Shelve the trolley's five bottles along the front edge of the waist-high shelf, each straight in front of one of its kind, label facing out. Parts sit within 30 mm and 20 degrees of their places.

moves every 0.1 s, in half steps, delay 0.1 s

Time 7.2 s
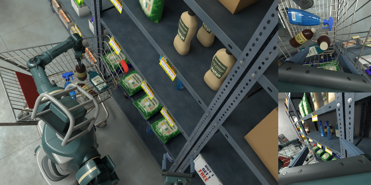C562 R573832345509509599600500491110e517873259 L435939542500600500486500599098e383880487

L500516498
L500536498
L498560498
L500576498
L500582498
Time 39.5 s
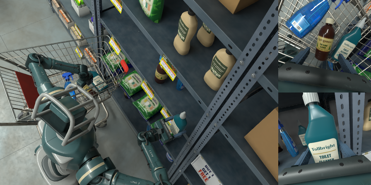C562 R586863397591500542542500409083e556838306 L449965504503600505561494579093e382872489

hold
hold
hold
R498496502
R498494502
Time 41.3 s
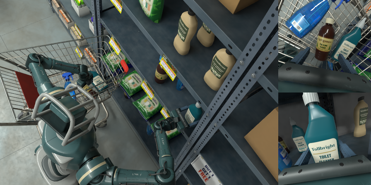C562 R609866414591500541541500409083e559839320 L449965504503600505561494579093e382873489

R509522506
R504516503
R502506502
R500506500
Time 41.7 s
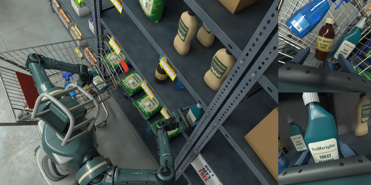C562 R611869415591499541541500409083e560842323 L449965504503600505561494579093e382873489

hold
hold
R500506500500500500523
hold
R500504500
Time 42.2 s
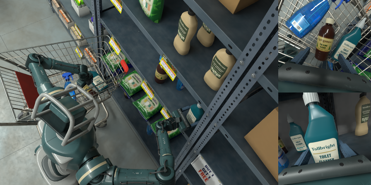C562 R611870415591499541541500409088e560842323 L449965504503600505561494579093e382873489

hold
R498500500 L500502500
R487500493 L500514502
R470500486 L500532502
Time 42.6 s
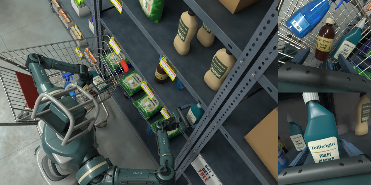C562 R611870415591499541541500409106e560842323 L449965504503600505561494579093e382873489

R450500476e497492483 L498554502
R435500469e496488477 L498570502500502500500
R432502473500498502500 L497574504
R437506480500494502500 L501568504
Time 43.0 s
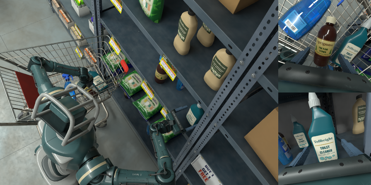C562 R601870411591499541541500409106e559841320 L449975504503600504561495579093e384880488

R441516499499484504500 L501556504502500498500
R441528519501474504500 L502546502
R434538538499468504500 L502530502
R426544549499464504500e505512519 L502518500500500500464
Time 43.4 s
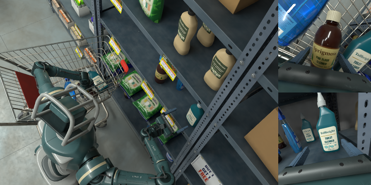C562 R588873410586501551551501414106e559842316 L449988505504600505561494579093e388889486

R419544554497462504500 L502510502
R417542552498462502500 L500506502
R415538549498462502500 L500502500
R413536549496462501500e504534521
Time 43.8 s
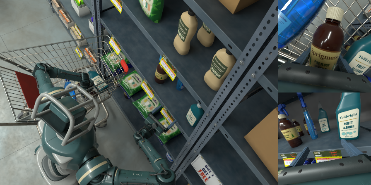C562 R571882421569504572572501431106e560846321 L449991505504600505561494579076e389891485

R412532546496462499500e505532519
R415528541496462499500
R413526539496462499500
R410524536496462501500
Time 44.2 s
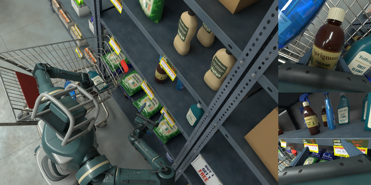C562 R553889431547506588588499453106e561851326 L449991505504600505561494579069e389891485

R413522530496466501500
R420516526498468502500
R433514520500472502500e500502522
R451512511500478502500e499502514
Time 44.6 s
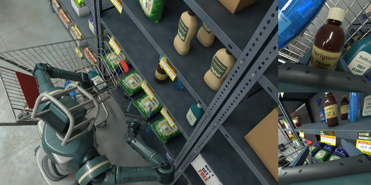C562 R534894438523509597597499477106e561854331 L449991505504600505561494579069e389891485

R468510506500484500500
R481510503500490500500
R491506502
R498502502500498502500
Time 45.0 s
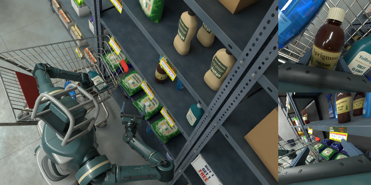C562 R526896440510509599599499490106e561855334 L449991505504600505561494579069e389891485

hold
R502500498500500500500
L502496500
L500484500
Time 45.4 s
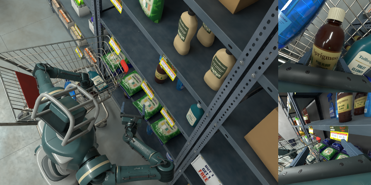C562 R526897440510509599600500490106e561856334 L449991505504600505561494579069e389891485

R500500500 L500466500502502500500
L500438502506506503500
L501416504511510506500
L504402509519516508500
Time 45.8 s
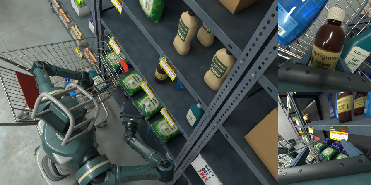C562 R526897440510509599600500490106e561856334 L449982505503600508564492577069e387887487

L508402510523522508500
L514406515527526509500
L521408520527526509500
L523412519527524509500
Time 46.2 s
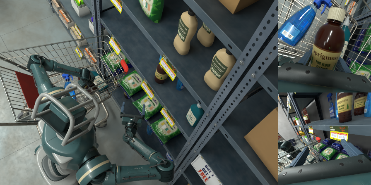C562 R526897440510509599600500490106e561856334 L451962508499597526576484563069e384876489

L527414521527524509500
L532416522527526509500
L536420523527526507500
L541420522527526507500
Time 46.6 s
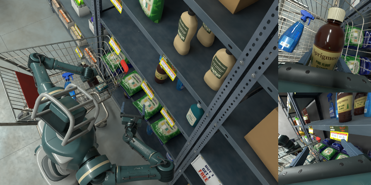C562 R526897440510509599600500490106e561856334 L458944513500589545587478544069e385873490

L543422522527526507500
L549420523529526506500
L551424520529526506500
L556422519529526506500
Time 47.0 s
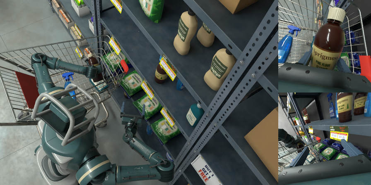C562 R526897440510509599600500490106e561856334 L467927518506578562594475522069e388875491

L560422517528526503500
L562422516528524501500e535508511
L567420513528524501500e539506511
L570418507530526502500
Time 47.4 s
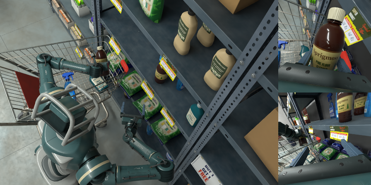C562 R526897440510509599600500490106e561856334 L480911521516564575597476499069e395878493

L573420502531526500500
L579418492531524498500
L580418485529524497500
L580418472529524495500
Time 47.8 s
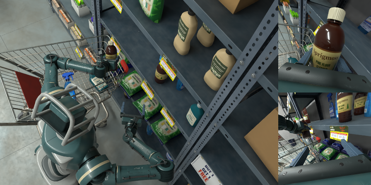C562 R526897440510509599600500490106e561856334 L495893521530546584595479477069e405880495

L576420461531524496500
L575422449531524496500
L570428440529524495500
L562436432529524495500
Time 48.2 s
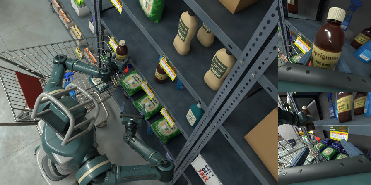C562 R526897440510509599600500490106e561856334 L511877512546526585589484457069e418882496

L554444431529526495500
L544458441525526499500
L536468452522526500500
L528478471518522499500
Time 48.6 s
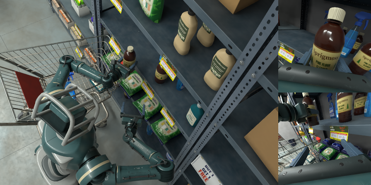C562 R526897440510509599600500490106e561856334 L522867498561508579579492439069e427882495

L521488484514518501500
L513494494510512500500
L509496498506508499500
hold
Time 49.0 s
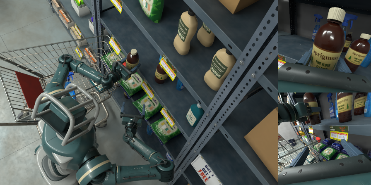C562 R526897440510509599600500490106e561856334 L526864495570500572572499430069e426881496

L502498500
hold
hold
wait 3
L498496498
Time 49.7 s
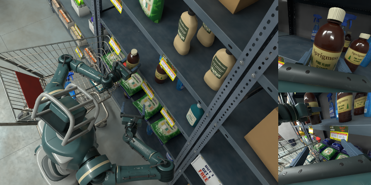C562 R526897440510509599600500490106e561856334 L527864495571500571571499429069e425881496

hold
hold
hold
L513498508502500500500
L527498517e514492503
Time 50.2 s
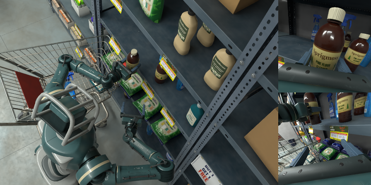C562 R526897440510509599600500490106e561856334 L527864495571500571571499429069e425881496

L545498529502502498500
L558498539
L563502542
L564502540
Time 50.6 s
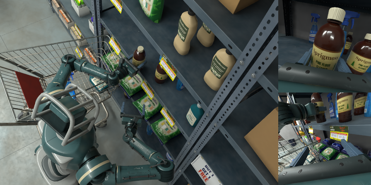C562 R526897440510509599600500490106e561856334 L537864502571499570570500429069e430881496

L556504535
L547506531500500498500
L530516522
L518524512
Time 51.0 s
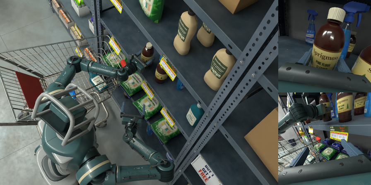C562 R526897440510509599600500490106e561856334 L549866509571499570570500429069e438881494

L507522503
L502514500
L500508500
hold
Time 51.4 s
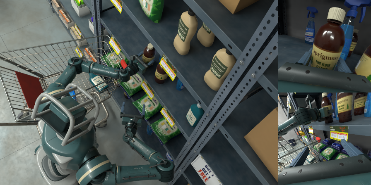C562 R526897440510509599600500490106e561856334 L550870510571498570570499429069e439883493

hold
L502510500500500502523
hold
hold
hold
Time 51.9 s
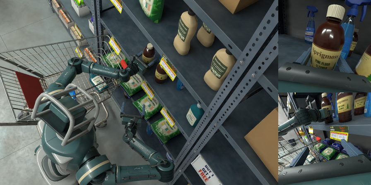C562 R526897440510509599600500490106e561856334 L551871510571498570570500429081e439883493

L498500500
hold
L498500500
L490500490
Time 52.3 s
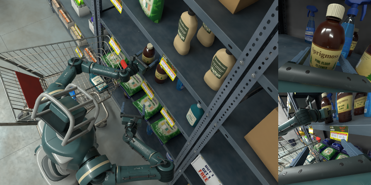C562 R526897440510509599600500490106e561856334 L551871510571498570570500429092e439883493

L476500477
L459500458
L449502448500500502500
L449504448497498504500
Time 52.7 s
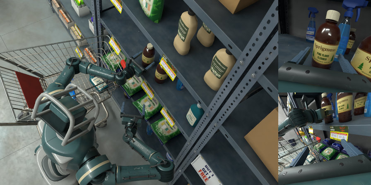C562 R526897440510509599600500490106e561856334 L544871504571499570570500429092e436884493

L453506457495496505518
L456514473486494510500
L456526488477492512500
L447538498471488513500
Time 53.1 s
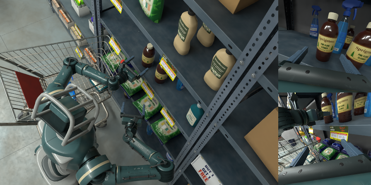C562 R526897440510509599600500490106e561856334 L534873496569507572572498431110e432885494

L434550504469486514500
L425558508466488516500
L419562509464488516500
L417564511465486514500
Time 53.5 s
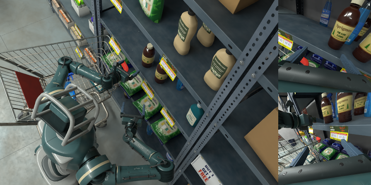C562 R526897440510509599600500490106e561856334 L520884497561532573578491439110e424885495

L414566514465486512500
L412568516465486512500
L410568516465486512500
L408568515465486512500
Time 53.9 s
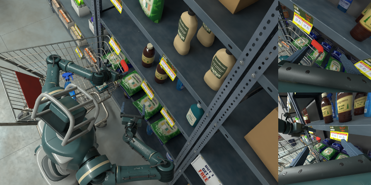C562 R526897440510509599600500490106e561856334 L501899501550555567585484450110e408882495

L410564514464486509500
L408564515464484509500
L408564515464486509500
L410562514464486509500
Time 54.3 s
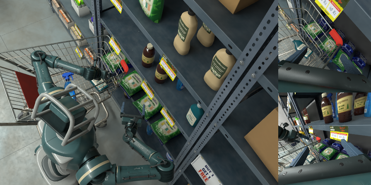C562 R526897440510509599600500490106e561856334 L482913504539574554591479463110e389870493

L408560513464486509500
L410558514466486508500
L410556514466486508500
L412554512466486508500
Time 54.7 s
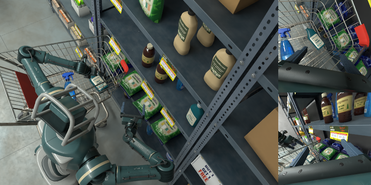C562 R526897440510509599600500490106e561856334 L463927507530588536595477478110e376853487

L412554512466486508500
L415552510464486507500
L417552509464488507500
L417550509466488510500
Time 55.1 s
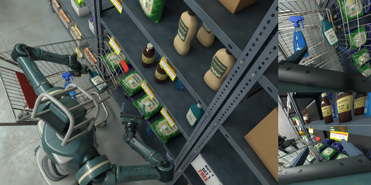C562 R526897440510509599600500490106e561856334 L444939510522597514598479493110e373843483

L417552507466486510500
L422552504466484510500
L427552500468484510500
L435552498469486513500
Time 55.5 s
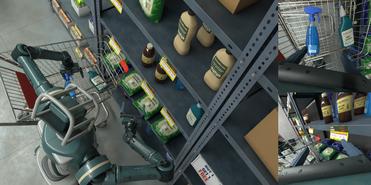C562 R526897440510509599600500490106e561856334 L427950511514599490599487507110e373844483

L446552496471486511500
L462550495476488510500
L475544493482490509500
L487536493489492506500
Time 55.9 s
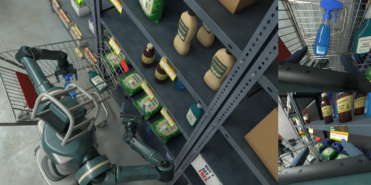C562 R526897440510509599600500490106e561856334 L417961510508596472598497518110e375853486

L493526495495496503500
L498514498
L500506500500500502500
hold
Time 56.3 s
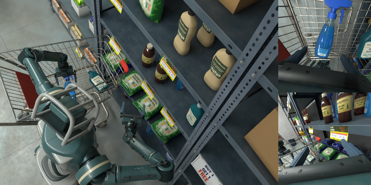C562 R526897440510509599600500490106e561856334 L415966509507595469598500521110e377858488

hold
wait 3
L500500502
hold
L502500500
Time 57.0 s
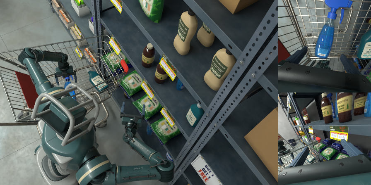C562 R526897440510509599600500490106e561856334 L416966509506595468598500521110e377858488

hold
hold
L501514494
L502532488
L502554480
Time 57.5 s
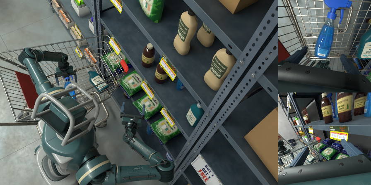C562 R526897440510509599600500490106e561856334 L416967509507595468598500521110e378859488

L503568474
L505574474
L504568478
L504556480
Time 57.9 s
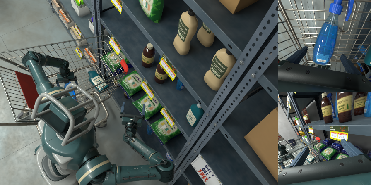C562 R526897440510509599600500490106e561856334 L417980504507595468598500521110e380868489

L503546484502500500500
L501530492
L501520494500500500461
L501512496
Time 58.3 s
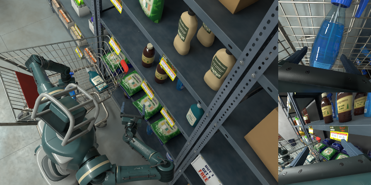C562 R526897440510509599600500490106e561856334 L417990501507595469598500521110e383875488

hold
L500502500
hold
hold
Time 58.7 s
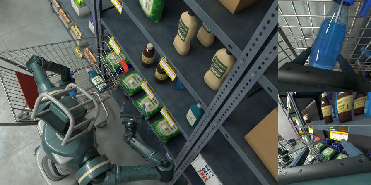C562 R526897440510509599600500490106e561856334 L417992500507595468598500522086e383877488

hold
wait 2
R496494501501500504471 L502484500
R489486502500498510500 L502466500
R481476505500496520500 L502438502502498498500
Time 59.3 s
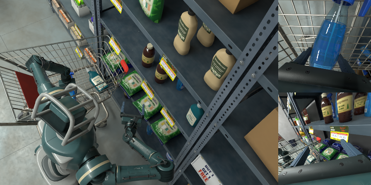C562 R525896440509509599600502490098e561856334 L418990500507595468598500521084e383876488

R475466505501496527500 L506412503505496495500
R470456509500496533500 L513396507508496491500
R468450510500496535500 L523392508506498489500
R463448511499496536500 L535392511507498487500
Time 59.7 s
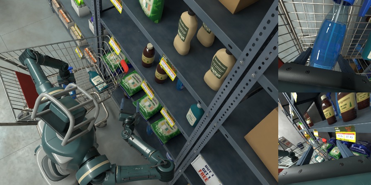C562 R520888442504510599597523493077e561853334 L420972501512596473597495523084e378861488

R462450509497494536500e496470511 L543394510505498487500e477436479
R462450507497494536500 L549398509501500484500
R460452507497494536500 L556400506499502484500
R460456505497496536500 L561404501497504483500
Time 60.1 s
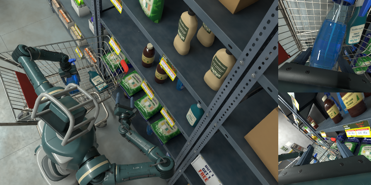C562 R512877444497512599588548496077e560848335 L429950503522594475596484523084e373847484

R461456501495496536500 L565404498497506483500
R462462499496494534500 L568408495495506483500
R462468497496494530500 L571410489493506482500
R470478496495496526500 L574412483491508482500
